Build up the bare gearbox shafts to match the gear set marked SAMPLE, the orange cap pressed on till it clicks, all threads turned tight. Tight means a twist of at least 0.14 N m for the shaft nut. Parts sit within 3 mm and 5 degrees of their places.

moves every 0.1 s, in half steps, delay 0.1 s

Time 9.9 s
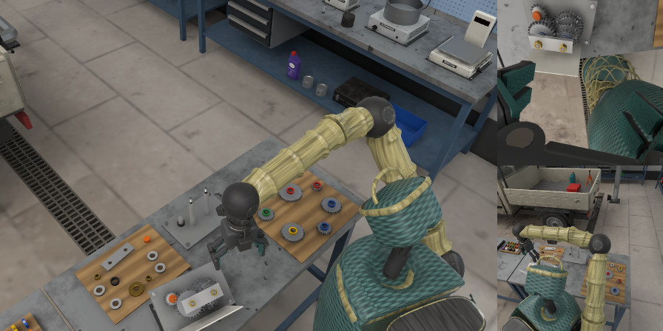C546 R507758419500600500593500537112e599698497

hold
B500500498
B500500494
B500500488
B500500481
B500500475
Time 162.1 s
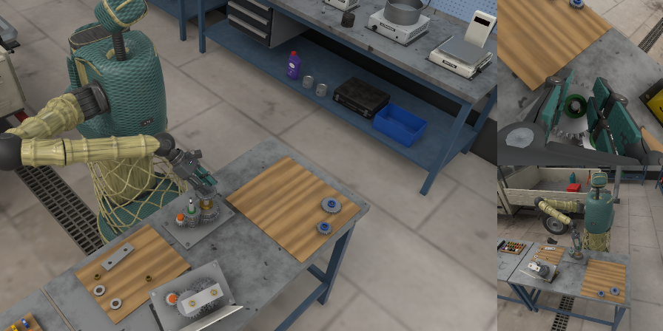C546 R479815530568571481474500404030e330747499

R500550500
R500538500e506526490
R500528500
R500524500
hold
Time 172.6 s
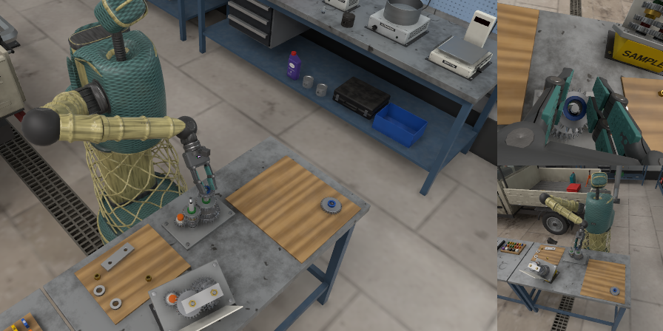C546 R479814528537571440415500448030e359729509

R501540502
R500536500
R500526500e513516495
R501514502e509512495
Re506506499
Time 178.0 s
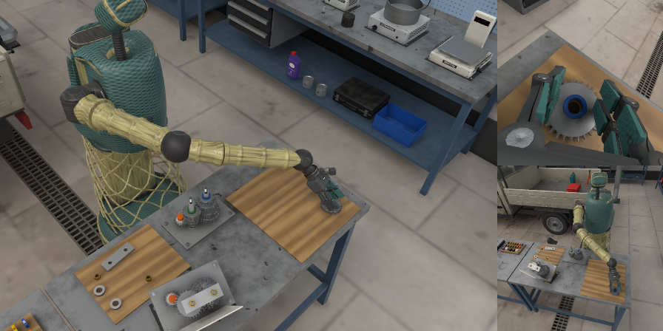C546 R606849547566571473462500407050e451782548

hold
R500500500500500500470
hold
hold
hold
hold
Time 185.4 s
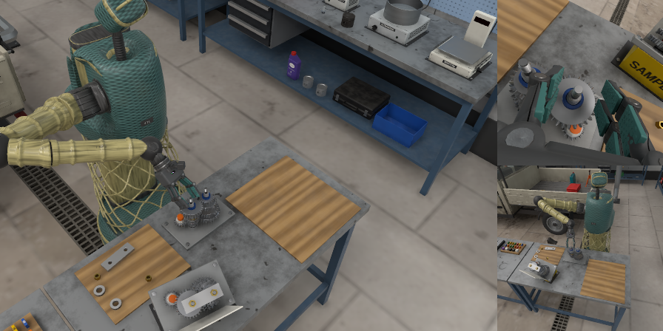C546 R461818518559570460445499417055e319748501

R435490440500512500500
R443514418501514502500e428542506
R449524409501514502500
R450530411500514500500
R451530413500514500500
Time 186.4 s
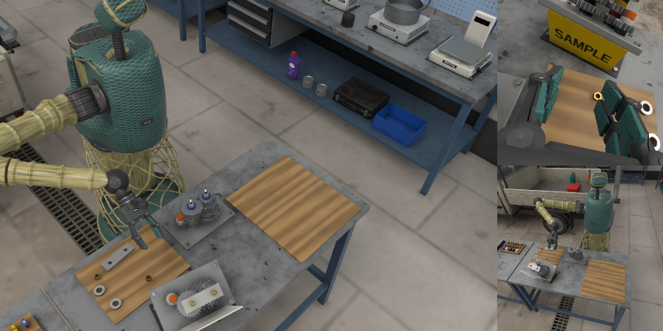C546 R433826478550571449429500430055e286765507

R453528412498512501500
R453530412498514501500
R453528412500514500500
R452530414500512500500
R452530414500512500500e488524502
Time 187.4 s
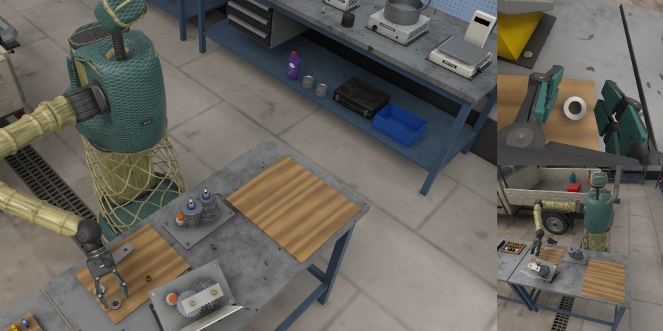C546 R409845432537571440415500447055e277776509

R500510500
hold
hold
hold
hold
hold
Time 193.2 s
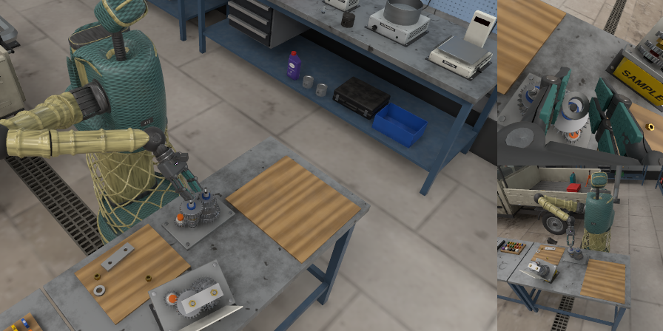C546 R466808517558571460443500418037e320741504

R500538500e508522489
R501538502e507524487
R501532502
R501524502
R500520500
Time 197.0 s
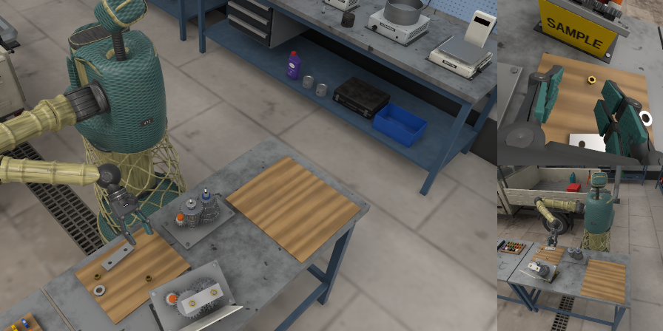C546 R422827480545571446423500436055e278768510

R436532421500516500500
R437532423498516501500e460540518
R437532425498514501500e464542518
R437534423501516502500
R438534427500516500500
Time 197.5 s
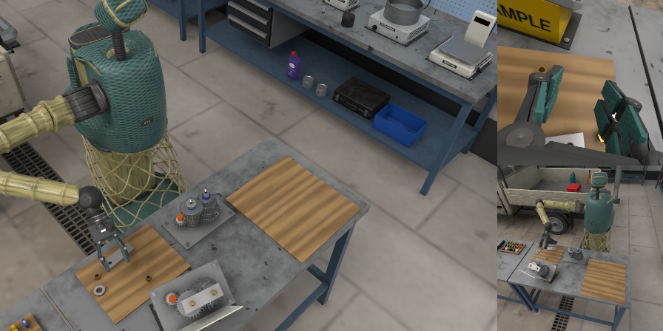C546 R404836458538571440415500447055e266779516

R444540433498514501500
R453544444498512501500
R469542465
R487532484
R496516497
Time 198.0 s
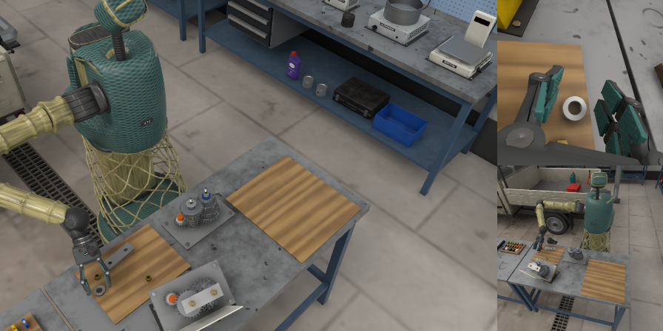C546 R392846444532571437411500455055e261785518

hold
hold
hold
R503498501
hold
R504496503
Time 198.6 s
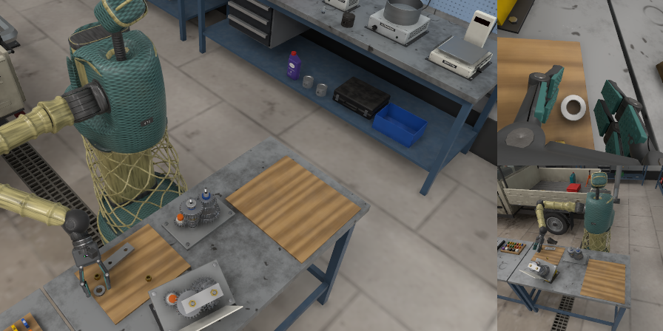C546 R392848443532571437411500455055e261786518

hold
hold
R501500502
R501508502
R500514500
R500518500
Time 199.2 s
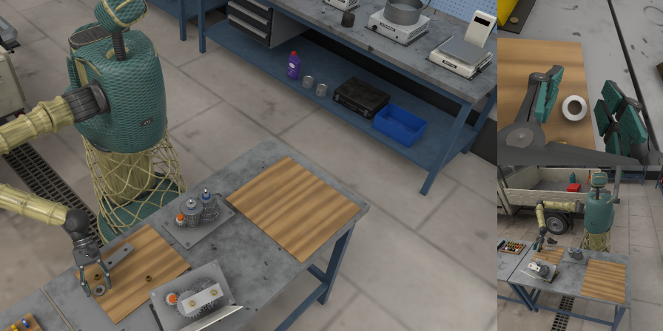C546 R392848444532571437411500455055e262785518

R498516501
R499510503
hold
hold
R500500500500500500470
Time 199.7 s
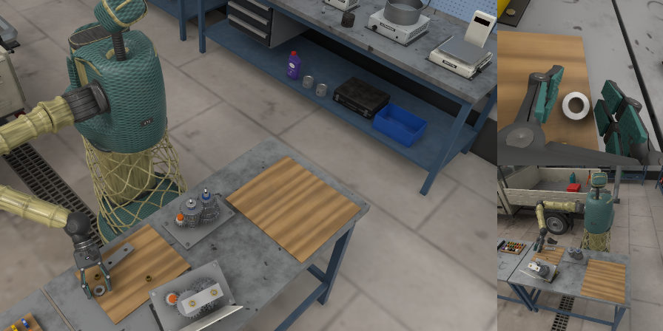C546 R392852444532571437411500455055e262786518

hold
hold
R501498502
hold
hold
hold
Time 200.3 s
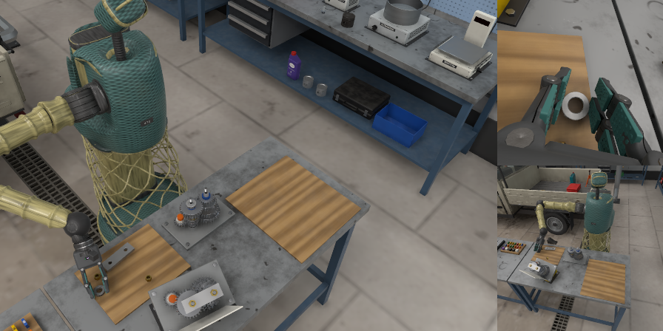C546 R392852444532571437411500455036e262786518

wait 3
R503482505
R509466511
R527450528500498500500
R547440547500494500500
R561438560500492500500
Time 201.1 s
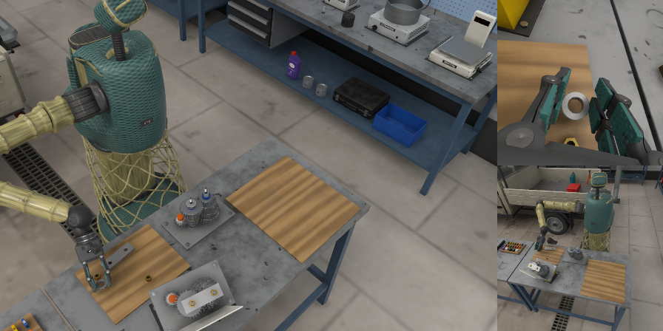C546 R396844448533570437411500454036e262784518

R568442568500492500500
R571446570500492500500e542460477
R571446570500490500500e549458477
R571448570501490502500e549454477
R571446570500490500500
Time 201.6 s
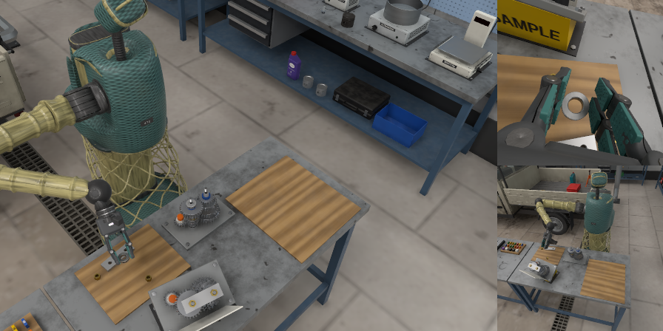C546 R412831464537570439414500448036e272774512

R571448570500492500500
R569450569500492500500
R572450572500490500500
R571450570500490500500
R572452572502490499500e567450488
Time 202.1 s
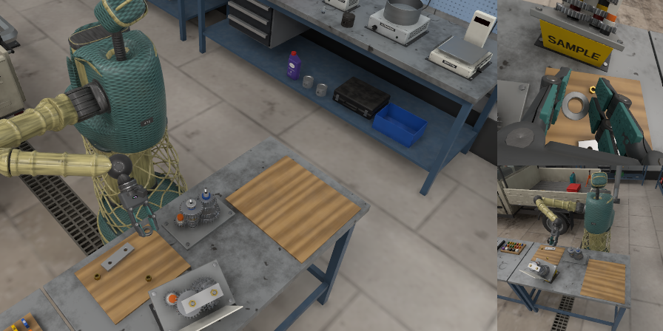C546 R433815485542570443419500441036e288759507

R573456574502488499500
R573462574500488500500
R574464575500490500500
R577468576500492500500e586450498
R578474578500492500500e593456498
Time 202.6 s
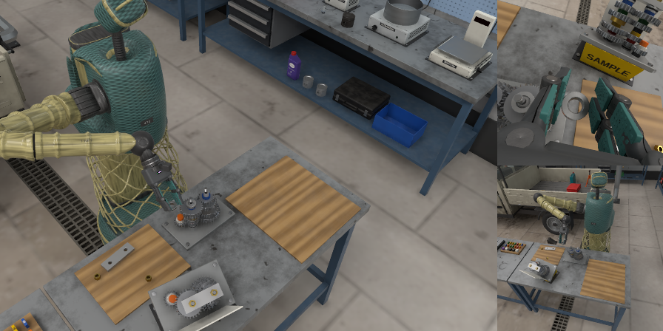C546 R453805504547571447425500434036e308744505

R578488578500492500500e597460501
R578500578499492498500e598464503
R574508575499492498500e596474504
R567516566502490499500e587482504
R547522547e564494501
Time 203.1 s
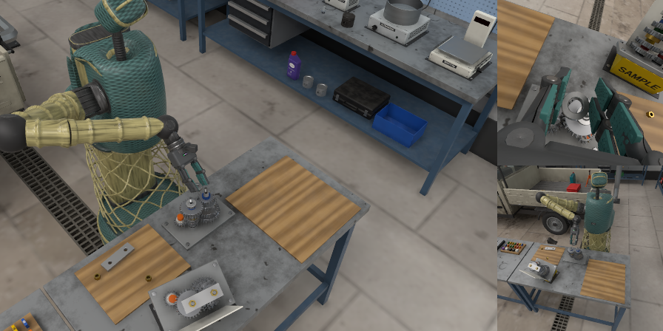C546 R473804525550570450430500429036e335733506

R527522528e543502499
R510514513
hold
hold
R500500500
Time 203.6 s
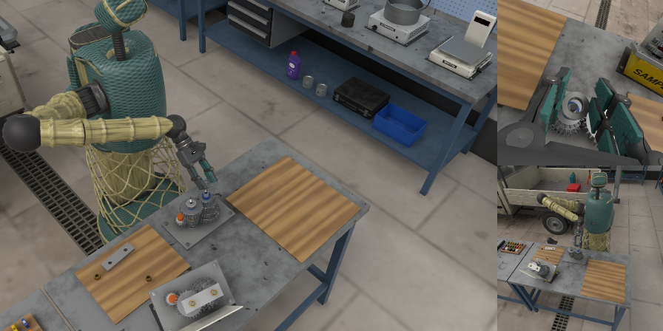C546 R478808530552571452432501427036e345733506

hold
hold
hold
R500500500
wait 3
R500514500
R500530500
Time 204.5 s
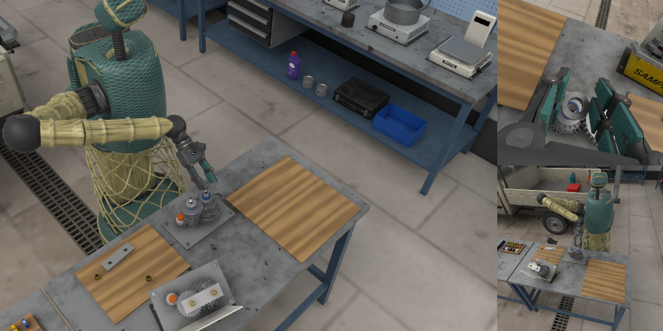C546 R478808530552571452432500427036e345733506

R500538500
R503536501
R501530502
R501526502e506518490
R500522500
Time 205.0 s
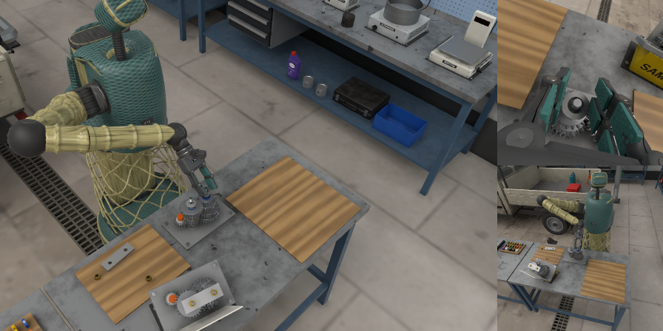C546 R478817530552571452432500427036e348736504

R500520500
hold
R500504500
hold
hold
R500500500
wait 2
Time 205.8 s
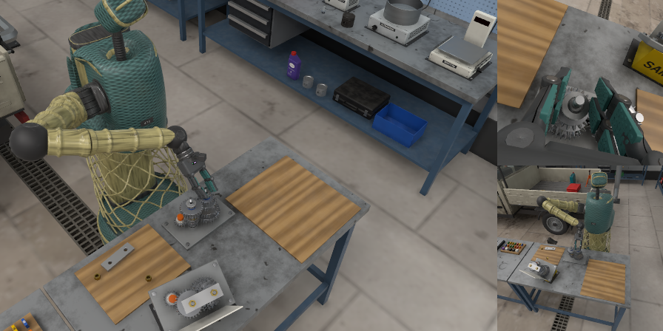C546 R478820530552571452432501427036e349739503

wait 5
R500500500500500500513
hold
hold
hold
R499496503
R491486509
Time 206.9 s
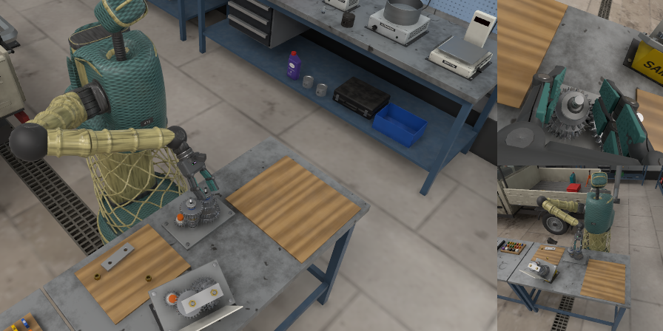C546 R478820530552571452432501427049e349739503

R478474514500498500507
R454464512499494503500
R434464500498486508500
R424484483499470519500e386510502
R425506464499454526500
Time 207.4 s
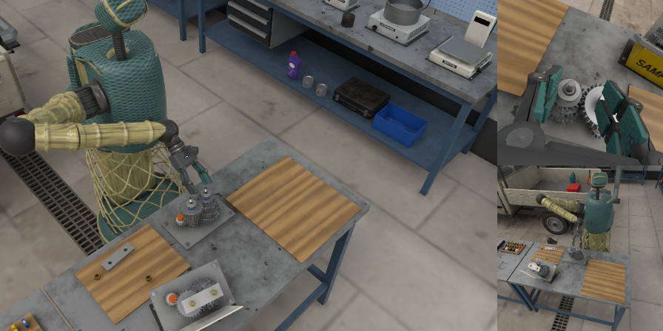C546 R469814531553572454435498424056e337735505

R425526448498448529500e377522509
R424536442498448529500e394494527
R426536441499450528500e412488531
R427536440498454529500e423512518
R426538438498454529500e431540504
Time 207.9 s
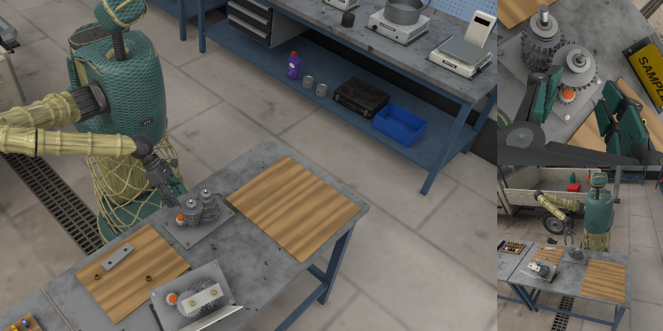C546 R449820518549584476477485404056e307738509

R424540437498452529500
R421540436498450529500
R421540436496448530500e460544497
R420542435497448531500e470540496
R419544433497448531500e480530497
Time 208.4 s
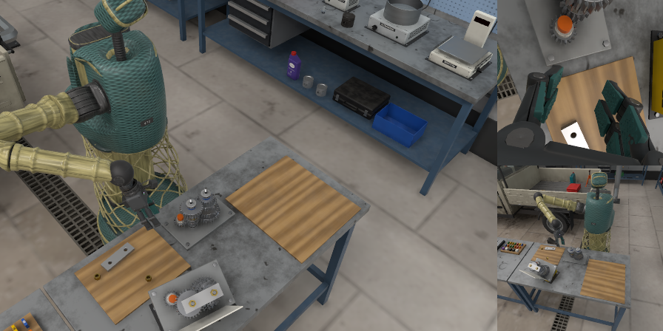C546 R428831501533594493526484405056e291750509

R419544433495448532500e489522497
R421542436495448532500e497516495
R429542443496450530500e505512493
R440546451496458525500e510508492
R457546464496474518500e510508492
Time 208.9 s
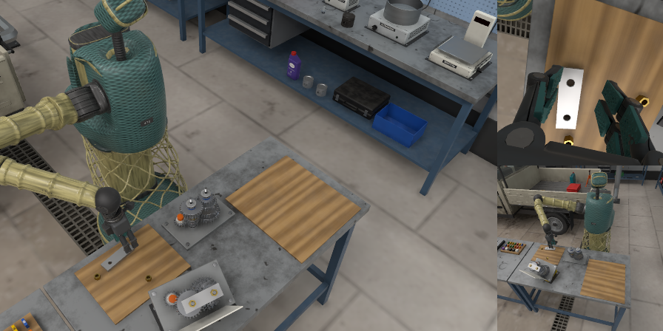C546 R408841486511599501567493426056e287757508

R478540480e506510494
R491526491497498504500e504508495
R496512497e502502499
Re502500499
hold
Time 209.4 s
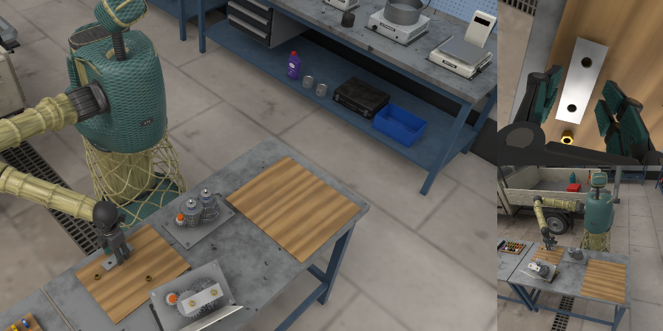C546 R400851479501600500579500438057e288759507

hold
R501504502
R502510503
R502514503
R499514503
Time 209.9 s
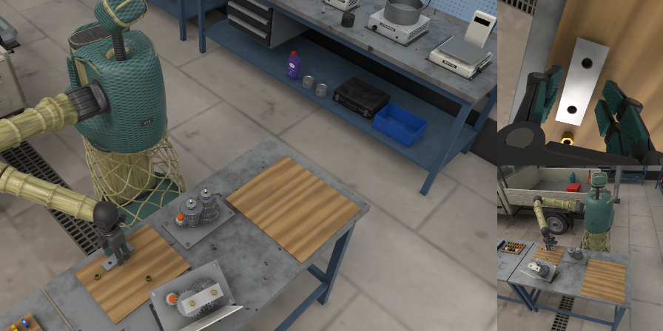C546 R400852479500600500578500438056e288759507

R499512503
hold
hold
R501498502500500500470
hold
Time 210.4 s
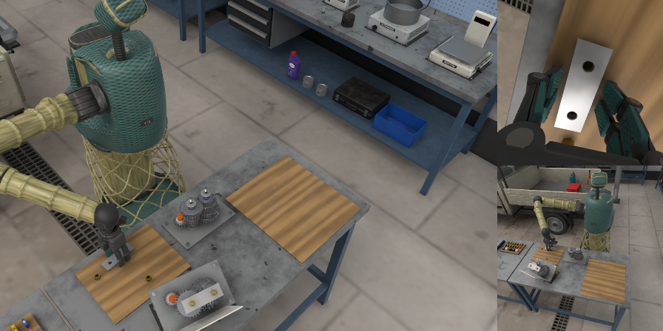C546 R400855479500600500578500438057e289760507

hold
hold
hold
hold
R505484504
R511464508
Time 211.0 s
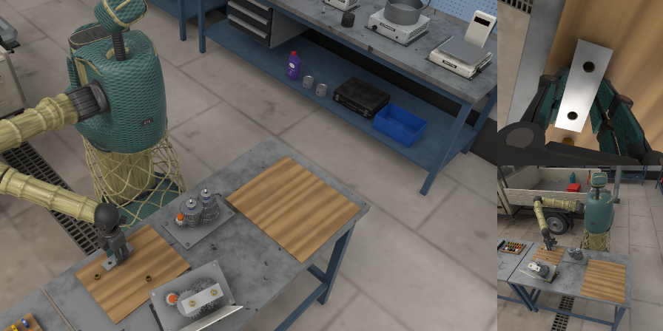C546 R400854479500600500578500438039e289760507

R528442521498502501500e513476502
R544428537
R557426548501504502500
R565426555
R569428558500504500500e555450499
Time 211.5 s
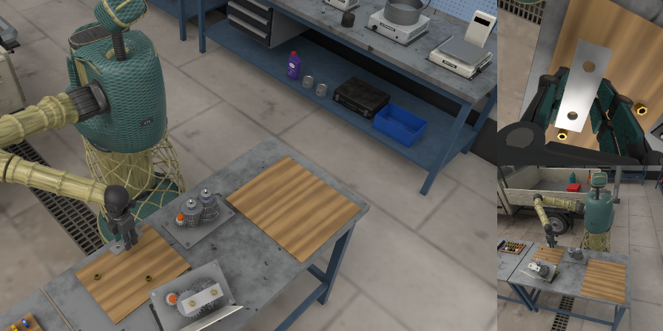C546 R411838488500600500577500436039e294751507

R571430557
R568432556502504499500
R569432558502504499500
R572432559500504500500e562452509
R573436560500504500500
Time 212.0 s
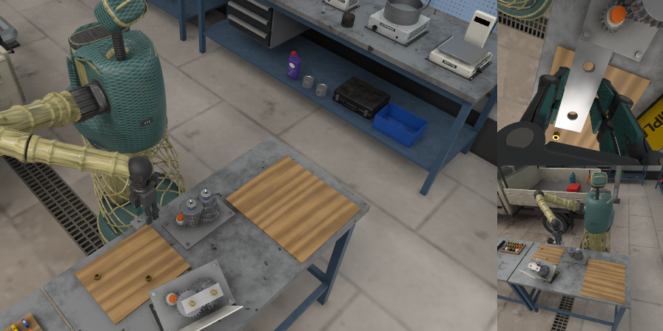C546 R429820503500600500575500434039e310736508

R575442561502504499500
R576446563502504499500e572454515
R577456565500504500500e577460514
R581470567e582462516
R580490565502504499500e586470514
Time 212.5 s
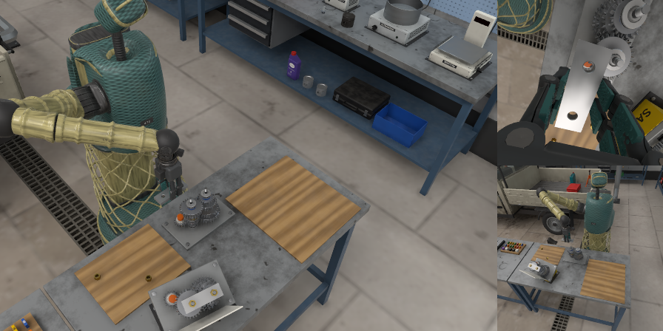C546 R450806520499600499572500431039e330724512

R574506559e582480511
R554520543501502497500e561492507
R530524525e535502501
R509516509
hold
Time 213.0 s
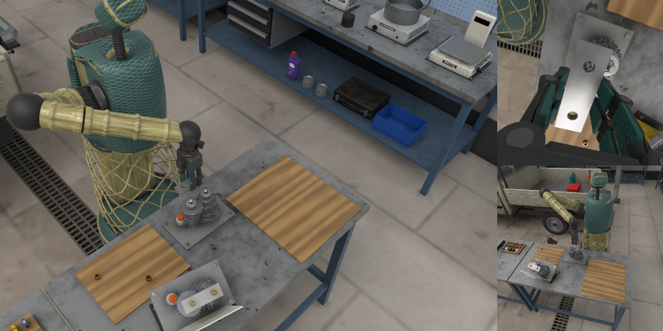C546 R464809532500600500571500430039e348719515

hold
hold
R509498491
R519500480
R530504472
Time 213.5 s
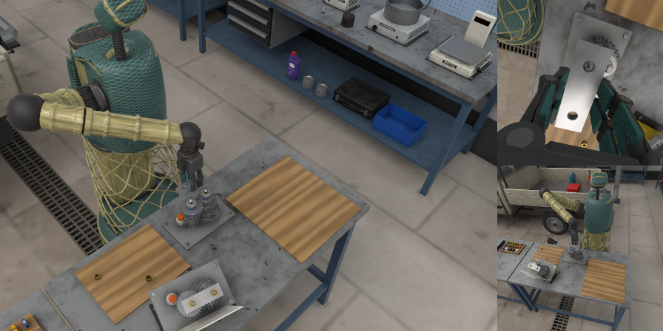C546 R465809530501600500571500430039e349720514

R533506468
R522512478e518514492
R511518491
R502520499
R500520500
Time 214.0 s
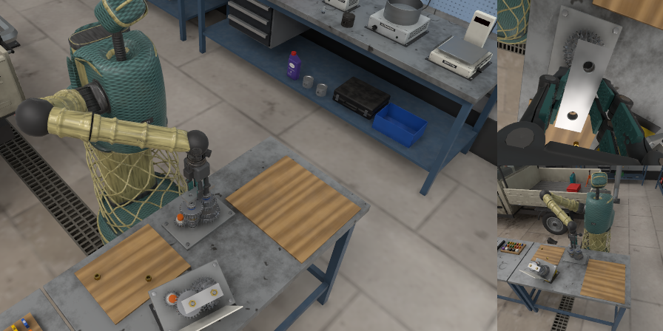C546 R471813525500600500571500430039e355722513

R500524500
R500528500
R501524502
R501516502
hold
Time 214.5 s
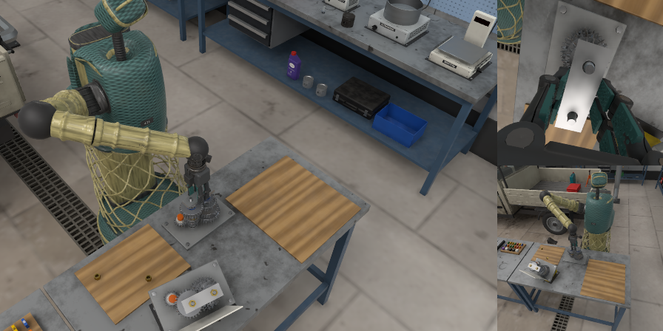C546 R471820525500600500571500430039e356724512

hold
R500502500
hold
R500498500
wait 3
R501500502500500500512
hold
hold
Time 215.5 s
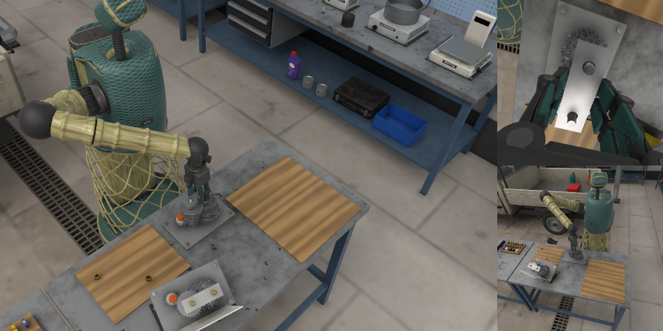C546 R471820525500600500571500430049e357724512

hold
R500498500
R498488497
R494476494500500500484
R484462475500490500500
R469456453500480500500
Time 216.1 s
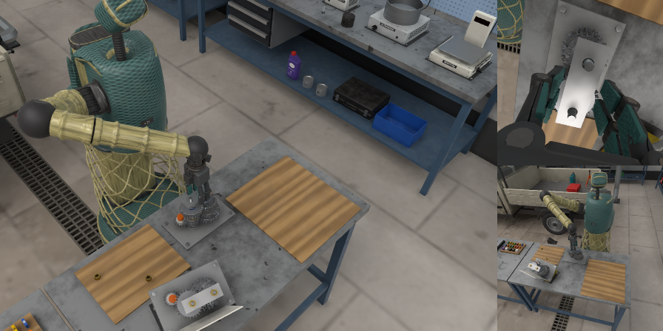C546 R470817524501600500571500430051e355723512

R458472432500476500500e444522481
R452500419500476500500e442536475
R451526413500468500500e446544473
R451538417498460501500e450548473
R451544420498456501500e455552473
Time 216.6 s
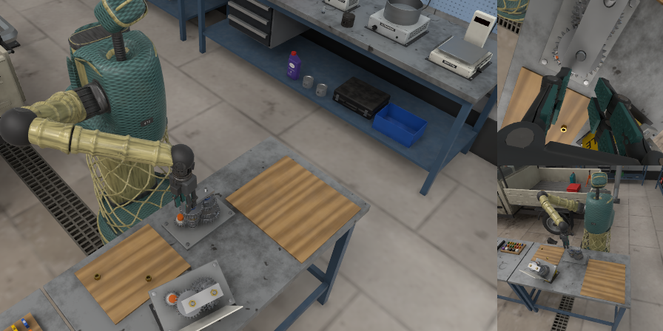C546 R461813508501600501583500444036e341730507

R453546421498456501500e456552474
R453550421498458501500
R454552422497462499500
R454552422499464498500
R455552424500464500500e468548484
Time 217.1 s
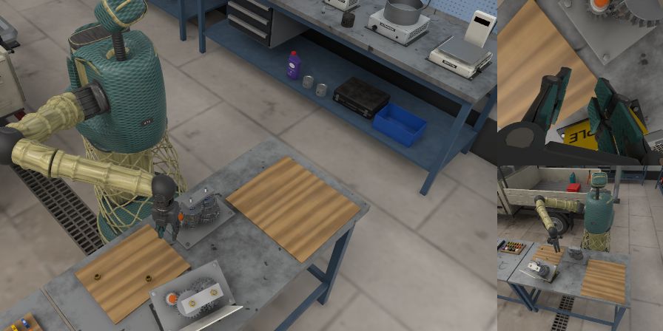C546 R447827484501600500599500485036e329743501

R456552421498462501500e471550484
R455556424497462499500
R460556433497466499500
R466558443498472501500
R479552462498482501500
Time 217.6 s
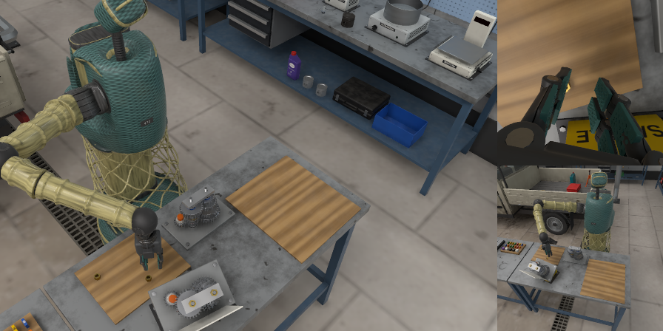C546 R434841463501600501598499519036e322756497

R488540479
R497520495e500514496
R501506502
hold
hold
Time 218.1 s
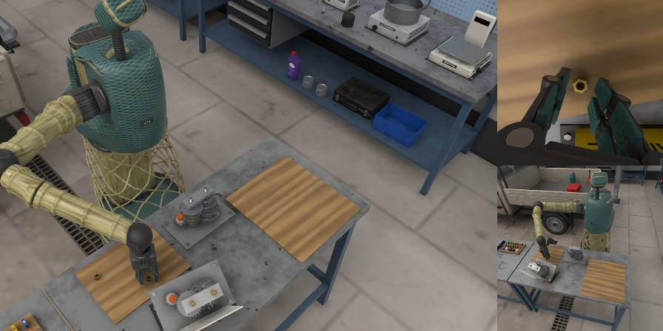C546 R431850458500600500596500527036e321761496

hold
hold
R501498502
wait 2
R499506503
R499514503
R499520503
R500518504
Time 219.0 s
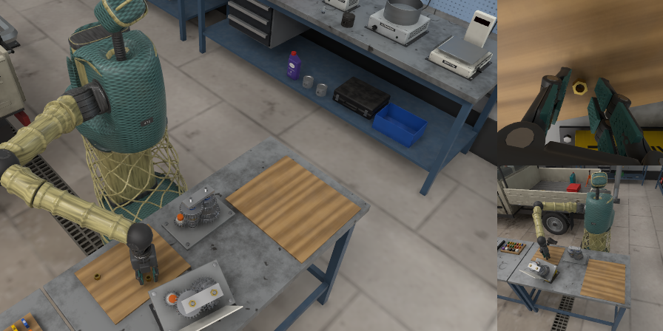C546 R431852458500600500596500527036e321761496

R500510504
R501502502
hold
R501498502500500500464
hold
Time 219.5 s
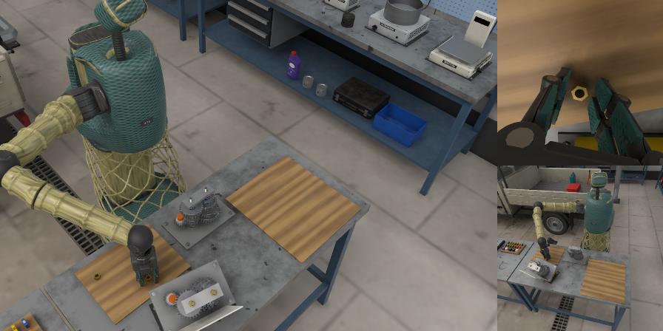C546 R431855458500600500596500527036e322762496

hold
hold
R500500500
hold
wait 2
R503484505
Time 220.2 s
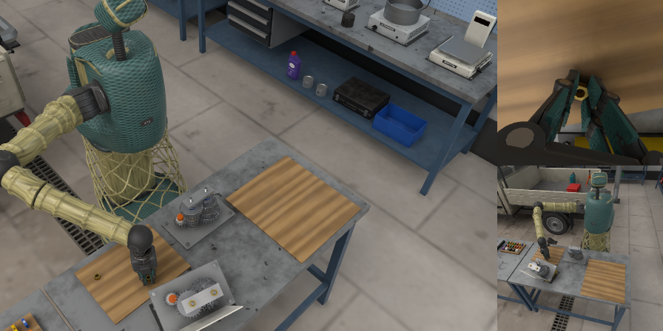C546 R431854458500600500596500527015e321762496

R506468510
R517448527500492500500e503482505
R527438544500482500500e506478506
R535432558498474501500e513472507
R540434567501468502500
